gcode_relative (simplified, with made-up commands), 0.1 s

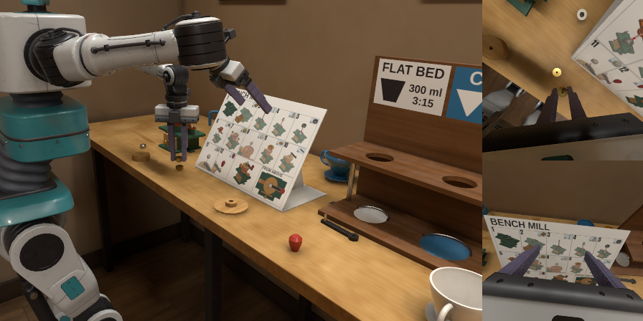R 556 -262 253, 71 -4 -71, -5 -100 0, 114. L 410 -77 65, 0 -1 -100, 72 -69 1, 24. Base. Camera -198 -1109 492, 61 72 -34, 77 -64 3

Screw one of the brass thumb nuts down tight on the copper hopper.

T2 G91 G1 X-0.6 Y22.9 Z12.3 A0.1 B0.0 C3.6 S0.0
